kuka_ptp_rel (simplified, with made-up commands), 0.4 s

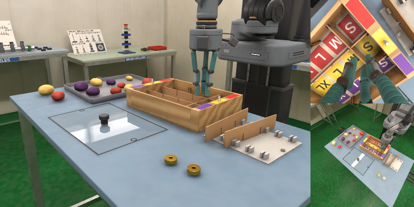R joints -49 58 21 137 -5 25 -19, 416 83 91, 1 1 -100, -5 100 0, 22. Torso joints 796. Base. Camera 1079 649 336, -60 -74 -32, -77 63 0

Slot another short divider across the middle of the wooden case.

PTP_REL {A1 -7.02, A2 -7.30, A3 -1.57, A4 -7.74, A5 -3.42, A6 10.90, A7 15.32}
GRIP(32.1)
